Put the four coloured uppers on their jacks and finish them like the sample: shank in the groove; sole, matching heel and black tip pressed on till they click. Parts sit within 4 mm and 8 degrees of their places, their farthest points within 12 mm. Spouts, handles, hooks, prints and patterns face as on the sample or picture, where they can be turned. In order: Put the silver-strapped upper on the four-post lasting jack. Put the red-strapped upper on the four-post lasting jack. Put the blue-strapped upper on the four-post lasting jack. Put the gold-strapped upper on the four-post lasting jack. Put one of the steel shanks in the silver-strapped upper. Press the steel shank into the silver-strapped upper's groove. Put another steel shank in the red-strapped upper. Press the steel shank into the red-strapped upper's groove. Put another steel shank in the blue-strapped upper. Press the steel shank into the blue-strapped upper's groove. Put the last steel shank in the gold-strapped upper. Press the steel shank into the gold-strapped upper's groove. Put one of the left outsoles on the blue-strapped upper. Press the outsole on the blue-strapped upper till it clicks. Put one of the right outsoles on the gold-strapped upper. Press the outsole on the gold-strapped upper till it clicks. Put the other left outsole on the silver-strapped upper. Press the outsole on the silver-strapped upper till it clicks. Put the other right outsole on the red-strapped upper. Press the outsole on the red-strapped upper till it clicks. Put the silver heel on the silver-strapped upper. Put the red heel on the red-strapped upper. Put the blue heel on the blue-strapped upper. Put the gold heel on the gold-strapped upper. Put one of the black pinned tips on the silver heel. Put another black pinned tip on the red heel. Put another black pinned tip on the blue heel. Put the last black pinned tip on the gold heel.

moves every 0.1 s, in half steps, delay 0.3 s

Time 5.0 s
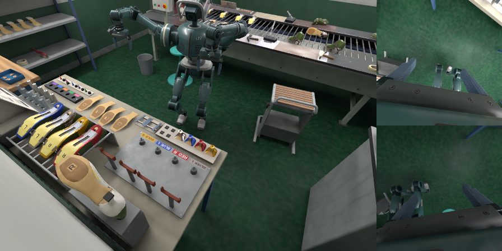C546 R383655593501600501404500529110e394615665 L534642491500600500405500530110e583601547

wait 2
R500502500498502499500
R499506502497504496500
R498512504498506495500
R498518504496506494500
R500522500495508493500e489532508
R501524498494510490500e488540507
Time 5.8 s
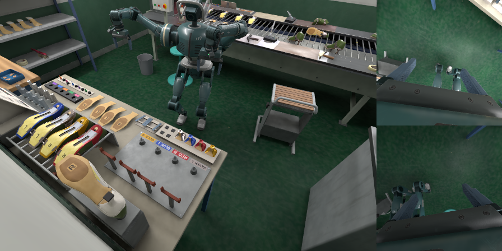C546 R383656593502600499405502531110e394617666 L534642491500600500405500530110e583601547

R505530494493510488500e487544505
R510532489494510486500e486548502
R514534485494510486500e484552497
R520536476494508486500e484554492
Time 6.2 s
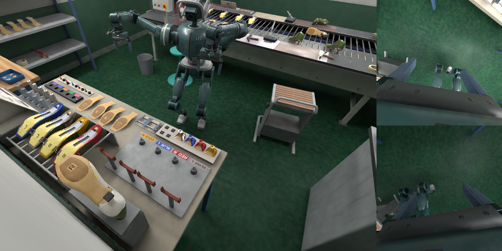C546 R383661593509599495408510537110e392623668 L534643491500600500404500530110e583601547

R528536469493506483500e484554483
R534534461494504484500e483556476
R542530454495502487500e482552464
R550524447495500487500
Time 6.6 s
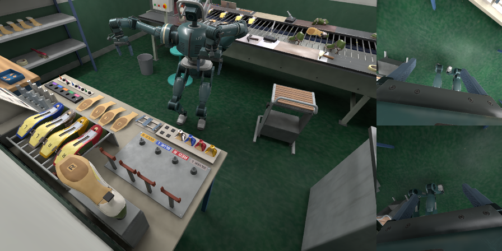C546 R387669589519598489412522542110e388634667 L534642491500600500405500530110e583601547

R556518443496498489500e486544447
R562510441497496492500e489532439 Le502496501
R568504442498494495500e489520435
R571496441498492499500e492510429
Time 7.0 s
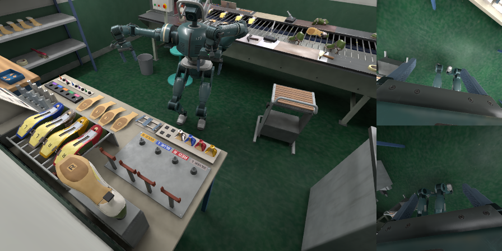C546 R397675578529594485415533542110e385645659 L534643491500600500404500530110e583601547

R572492444498490504500e495498427
R571486450499490506500e499486428 Le499500502
R568484455497492510500e504476431 Le498500504
R563482462498492513500e509470435
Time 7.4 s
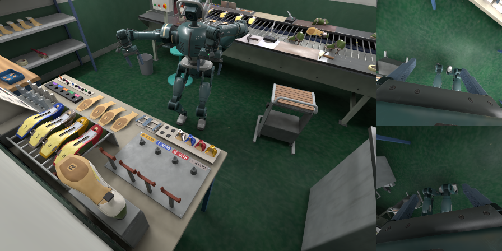C546 R412676565532594486414535537110e382651645 L534643491500600500404500530110e583600547

R558480468499492515500e511460441
R551480473498494517500e514458444
R544480477498496519500e516456452 Le502502496
R538482481498498519500e516452461
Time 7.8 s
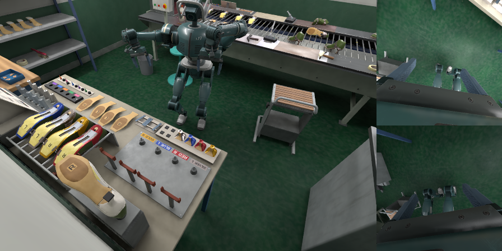C546 R426672556524596487409527531110e383646629 L534642491500600500404500530110e583600547

R532484484496500518500e517456468
R524484487497500516500e517458475
R518488491497500516500e517460479
R514488494498500514500e517462484
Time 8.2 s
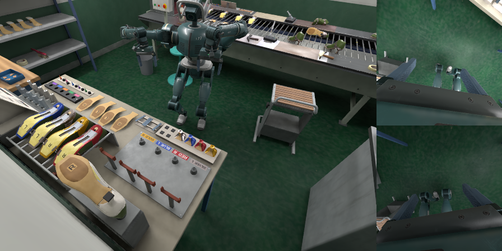C546 R435668551510599486405514528110e386636618 L534643491500600500404500530110e583601547

R511490496498500513500e514468489
R506494496498502508500e510478494
R504496497
R501498498499500502500
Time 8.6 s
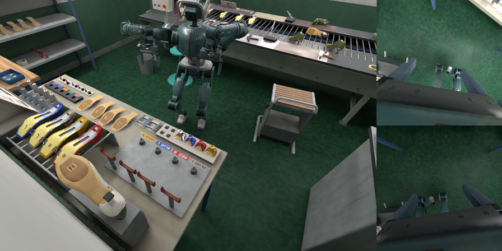C546 R439665549498599484404503528110e390627613 L534643491500600500404500530110e583601547

hold
hold
R500498500
R500490500e500490500 L500490500e500492500
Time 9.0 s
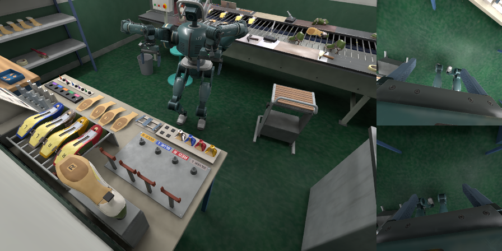C546 R439664548495598483404500529110e392624612 L534642491500600500404500530110e583601547

R500474500e500474500 L500474500e500474500
R500460500e500460500 L500460500e500460500
R500454500e500456500 L500454500e500456500
R500456500e500456500 L500456500e500456500
R500464500e500460500 L500464500e502458501
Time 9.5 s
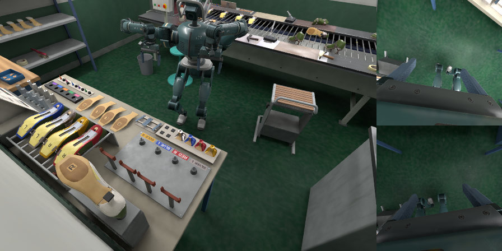C546 R439661548495598483404500529110e392621612 L534640491500600500404500530110e583598547

R502480501e500474500 L500480500e502474501
L500494500
R500500500
hold
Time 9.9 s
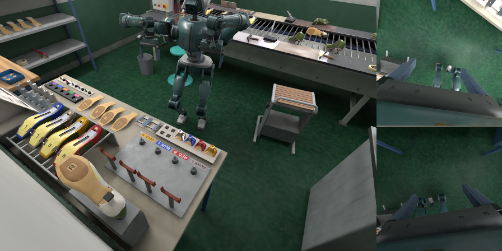C546 R440652548495598483404500529110e392612612 L534630491500600500405500530110e583589547

hold
hold
B502501500
B507502500
B513505499
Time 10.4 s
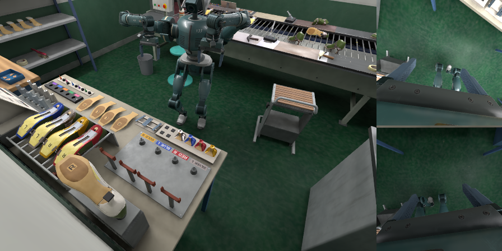C546 R440651549495598483404500529110e392611612 L534630491500600500404500530110e583588547

B520507499
B527509498
B533512498
B539514498
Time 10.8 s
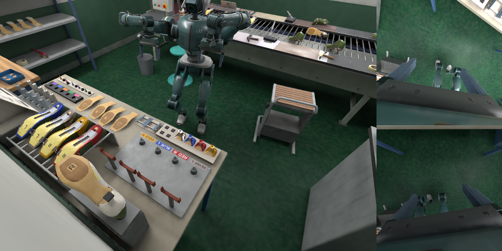C546 R440651546495598483404500529110e392611609 L534629488500600500405500530110e583588544

B544516497
B549517497
B554518497
B558520497
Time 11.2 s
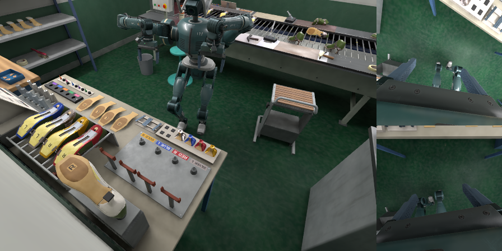C546 R440651532495598483404500530110e392611595 L534629473500600500405500530110e583588529

B561521496
B563522496
B565523496
B567524496
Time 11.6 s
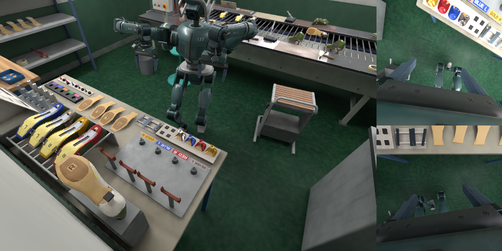C546 R440651508495598483405500531110e393611572 L533629449500600500405500531110e583588504

B568524496
B568523496
B567523496
B565523496
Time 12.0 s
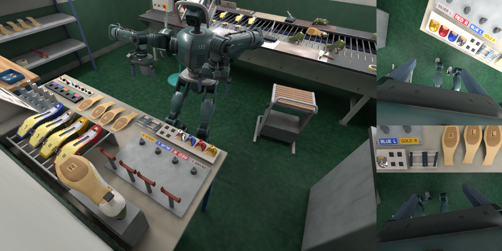C546 R440651478495598483405500532110e393611543 L532629418500600500405500532110e582588473

B564523496
B561522496
B558520496
B554518497
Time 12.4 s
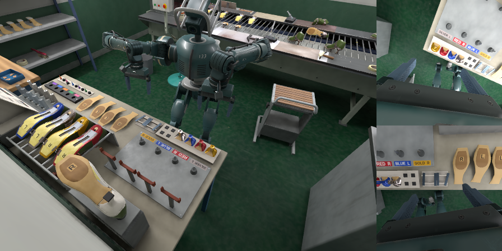C546 R439651448494598484406500533110e393611514 L530630387500600500406500534110e582588441

B550517497
B545516497
B539514498
B533512498
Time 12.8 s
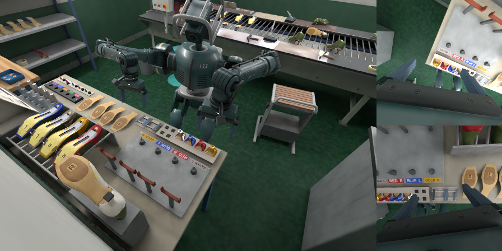C546 R438651422494598484406500534110e393611488 L529630359500600500406500535110e580588413

B528510498
B522508499
B515505500
B508503500
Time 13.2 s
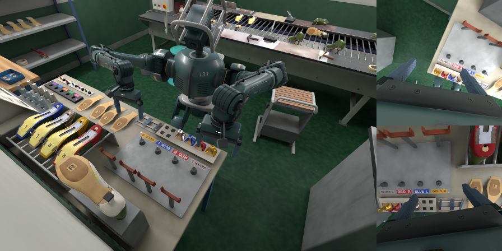C546 R437651404494599484406500535110e393611470 L527630341500600500406500535110e580588394

hold
hold
hold
hold
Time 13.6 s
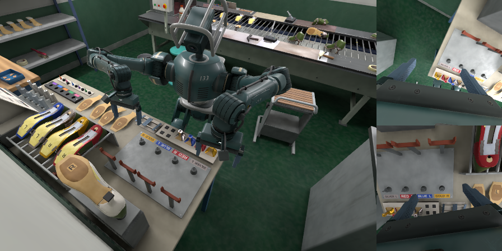C546 R437651396494599484406500535110e393611463 L527630333500600500406500535110e579588386

hold
R473502505500502500474 L508500497
R445502509500504500500 L516500494
R418504514500504500500 L524500492
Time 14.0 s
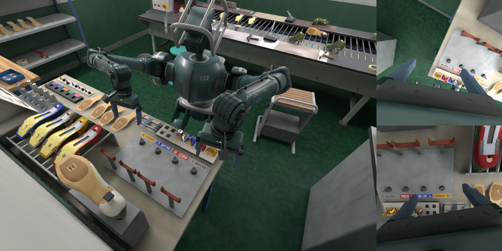C546 R437651397494598484406500535110e393611463 L527630333500600500407500535110e579588386

R405504516502506501500 L529500490
R401504517503506499500 L536500486
R399502516500506500500e487518549 L541500484
R397504515500506500500e491514547 L543502485
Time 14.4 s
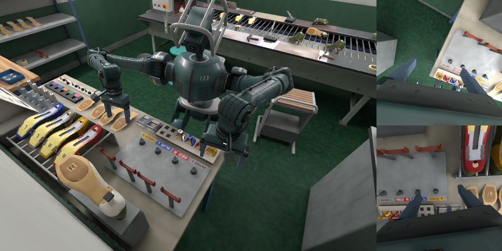C546 R423652399494599484407500537085e390614469 L531630332500600500406500535110e581588386

R398504517502506501500 L545500486
R398504517502508501500 L543500485
R399504516502508501500 L544500483e516502503
R399504516502506501500 L543500485
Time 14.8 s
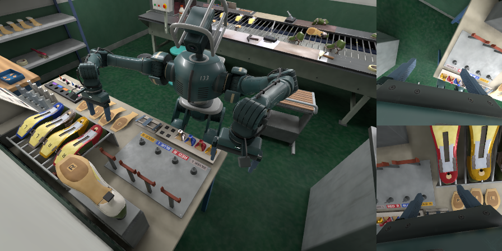C546 R401653402494599485409501541084e387619480 L540630328500600500407500536110e586590386

R399504516500506500500 L543500485
R399504516500506500500 L543500485
R399504516502506501500 L543500485
R398504517502506501500 L543500485
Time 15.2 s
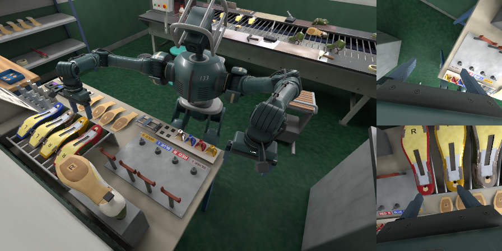C546 R379654406494599487411500546084e386622485 L549629325500600500407500536110e590591386

R401506517500506500500e502494487 L541500484
R403512513500506500500e502492477 L533500487
R409518509501506503500e505492471 L529502490
R440534504501504503500 L524502492
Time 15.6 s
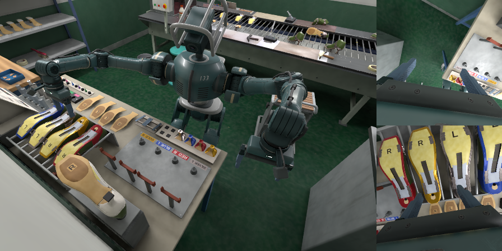C546 R357655410494599488413501550084e386623485 L559629322500600500407500536110e593593386

R472540498 L517500493
R491528496 L508498497
R499510497
hold
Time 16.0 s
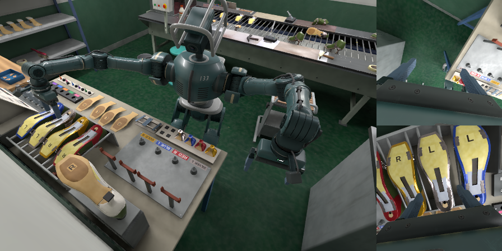C546 R341660413493599489415500553084e386622480 L565630319500600500407500536110e595594386

hold
R499520497
R497542496
R495550496
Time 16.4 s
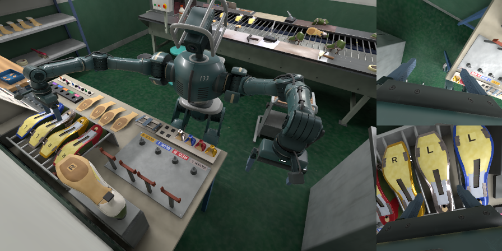C546 R341663412493599489415500553084e386623480 L565630319500600500407500535110e595594386

R495546496
R498542495
R498538495
R499524497
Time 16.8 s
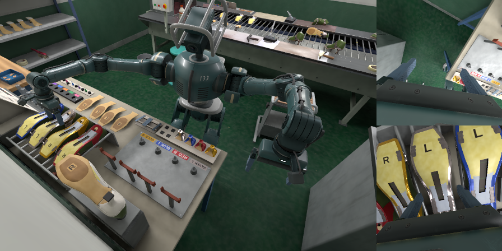C546 R340671411493599489415500553084e386626480 L565629319500600500407500535110e595594386

hold
hold
hold
R500500500500502500468
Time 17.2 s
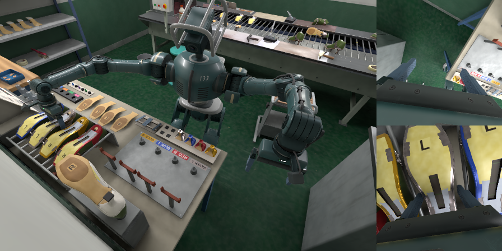C546 R340678411493599489415500553084e386628479 L565629319500600500407501535110e595594386

hold
R500500500500500500500
hold
hold
hold
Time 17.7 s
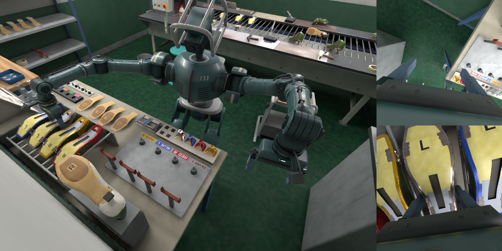C546 R340677411493599488415500553072e386628480 L565629319500600500407500535110e595594386

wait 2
R500494500499500502500
R500488500500500504500
R500482500499502506500
R500478500500502509500
R500472500499502511500
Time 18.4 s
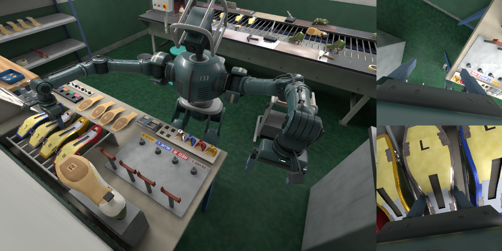C546 R340677411493599488415500553064e386628480 L565630319501600500407501535110e595594386

R500466500499502511500
hold
R503492499499500502500
R502492501
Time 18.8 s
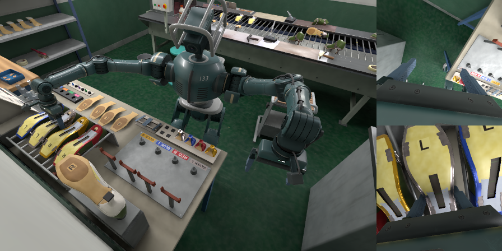C546 R339676411490599488416498554064e385628481 L565629319501600500407501535110e595594386

hold
R502486501
R503470499
R503446499
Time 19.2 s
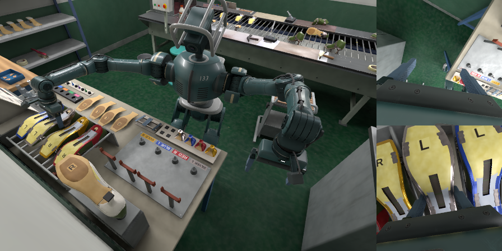C546 R339674411487598488416495554064e385627482 L565629319501600500407501535110e595594386

R502416501
R502396501e509458482
R503388499
R501386498
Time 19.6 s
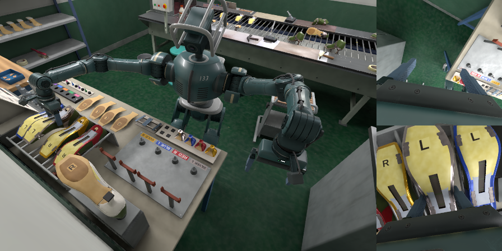C546 R340668411487598488416495554064e386626481 L565629319501600500407501535110e595594386

R500384500
R503384499
R505386498
R509392495
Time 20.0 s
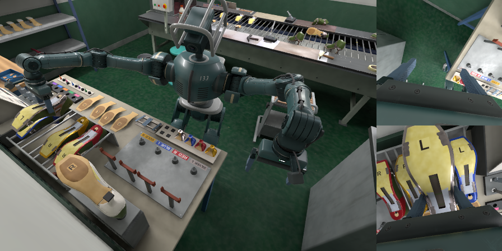C546 R339646411487598488416495555064e388617475 L565629319501600500407501535110e595594386

R525398490
R546402482496498503500
R561426476496498505500
R567454477496500505500e485492540
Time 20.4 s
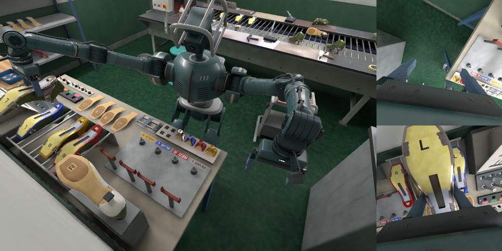C546 R340622410487598488416496555064e396604462 L565629319501600500407501535110e595594386

R571472477e482502542
R587484471495500502500e481508535
R602490463494498504500e488506534
R607496463495498502500e497498525
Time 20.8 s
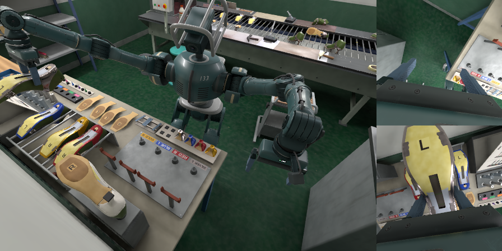C546 R352607406485598486416495555064e401596460 L565630319501600500406501535110e595594386

R607498463495498502500e505486513
R607500463493500501500e506486505
R607500463493500501500e510488494
R605498462495498502500e515486483
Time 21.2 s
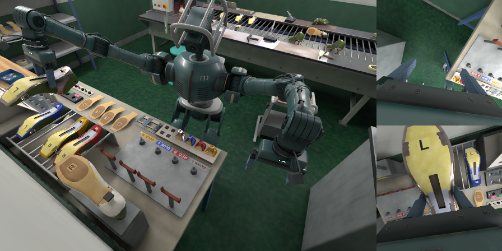C546 R372606398483597482416495554064e398597467 L565630319501600500406501535110e595594386

R606498460495498502500e520484476
R608498461495500502500e523484471
R605498462494500504500e526482468
R604498464494498504500e532480466
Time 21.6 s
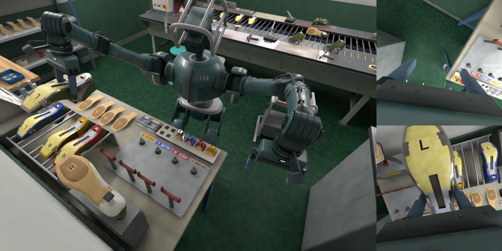C546 R394607390481596478416496554064e400594466 L565630319501600500407501535110e595594386

R604498464493498501500e535480464
R604496464493500501500e542480460
R604498464494500504500e548478456
R604498464494498504500e553480455
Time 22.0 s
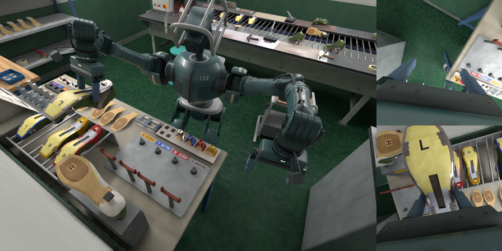C546 R417608381479594474416496554064e406590458 L565630319501600500407501535110e595594386

R605498462494498504500e558482455
R602498463495498502500e564482455
R602498463495498502500e569484458
R602496463492500503500e575488459
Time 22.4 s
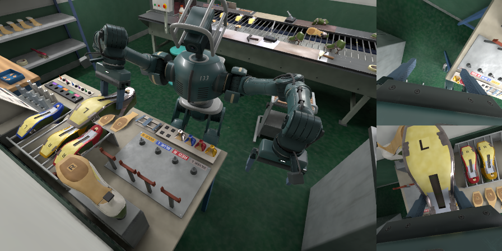C546 R440608372478593470416497554064e416586449 L565630319501600500407501535110e595594386

R604496464492500503500e580492459
R603498466494500504500e584494463
R604500464494498504500e593498465
R602504463494498504500e595506468
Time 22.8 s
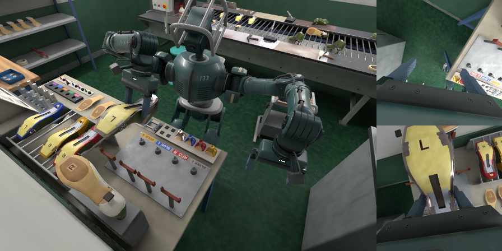C546 R462609363476591466416498554064e431583438 L565630319501600500407501535110e595594386

R599512466492500503500e594514472
R591532468e581522475
R577556473495500502500
R554578480
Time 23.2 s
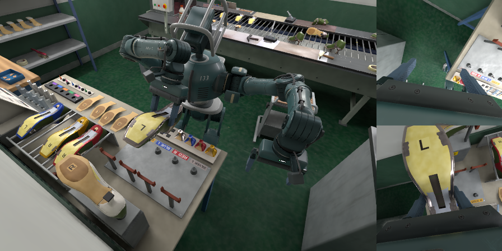C546 R485611355474589462415498553064e451583430 L565630319501600500407501535110e595594386

R530594488497498501500
R513602495
R502602501
R499604502
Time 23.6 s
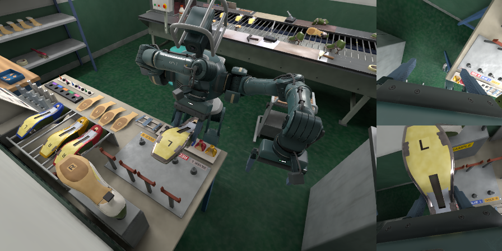C546 R502623349473587459415499553064e464590424 L565630319500600500407500535110e595594386

R499604502e486534482
R501604503e493534483
R500598504e497536483
R500580504e501532485
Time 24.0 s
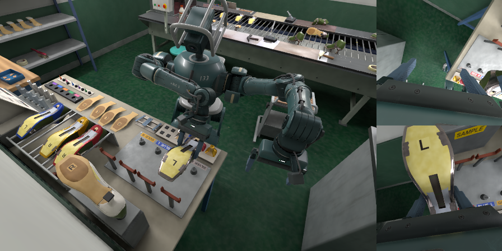C546 R504647348474587458415499553064e460598418 L565630319500600500407500535110e595594386

R501556503e501524489
R501524503e503510495
R501504503
R499492502497502501500
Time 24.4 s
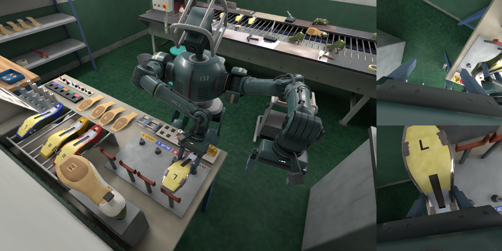C546 R504669348474587458415499552064e458606415 L565630319500600500406500535110e595594386

hold
hold
hold
hold
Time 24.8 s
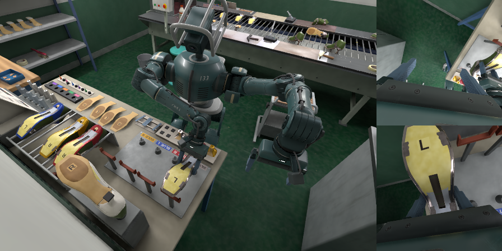C546 R504673348474587458415499553064e458608414 L565630319500600500407500535110e595594386

hold
R501492503
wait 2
R502496501
R502506501502500501500
R501518503503502499500
R501520503
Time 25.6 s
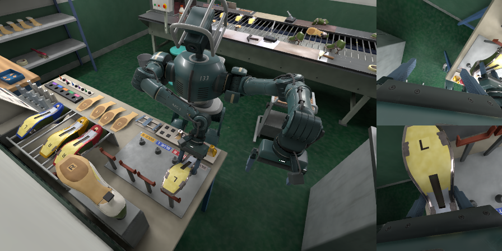C546 R504673348473587458415499553064e458608414 L565630319500600500407500535110e595594386

R501514503500500500500
R501514503
R502518501
R502520501
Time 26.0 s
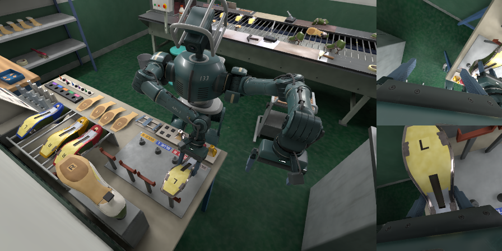C546 R504677348473588460416499554064e459610413 L565630319501600500407500535110e595594386

R500518500
R499510502
hold
hold
